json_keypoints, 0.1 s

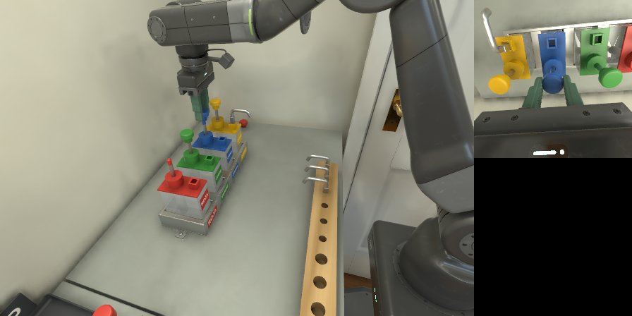R 644 -162 215, 3 -2 -100, -1 100 -2, 32. Base. Camera 342 376 516, 29 -74 -61, -95 -32 -7
{"arm": {"points": [641.3, -160.1, 334.7, 644.8, -188.3, 215.3, 644.1, -136.5, 214.3]}, "base": [0.0, 0.0, 0.000]}

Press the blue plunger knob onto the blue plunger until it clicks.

{"arm": {"points": [642.5, -161.0, 312.4, 643.4, -180.7, 192.5, 642.9, -142.6, 192.3]}}
